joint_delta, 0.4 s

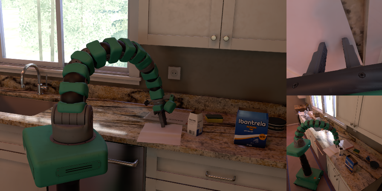R joints -61 17 29 17 -60 19 96, 602 230 16, 18 -20 -96, 74 67 0, 30. Torso joints 422. Camera -260 -1191 619, 44 86 -26, 89 -45 3

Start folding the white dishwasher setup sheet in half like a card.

R559468495532412505543500
